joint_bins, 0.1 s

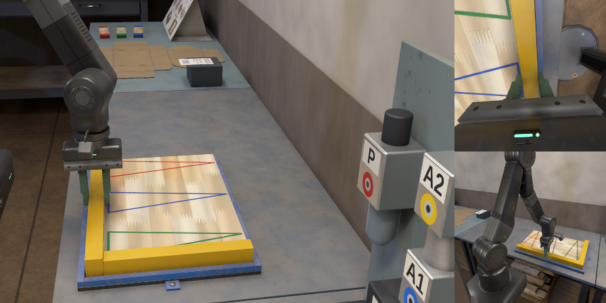R joints 15 36 114 0 30 74, 377 -156 48, 0 0 -100, -100 -1 0, 30. Torso joints 501. Base. Camera 445 -1219 619, 17 90 -41, 98 -17 2

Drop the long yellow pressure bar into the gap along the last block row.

128 128 128 128 127 128 45 128 128 128 128
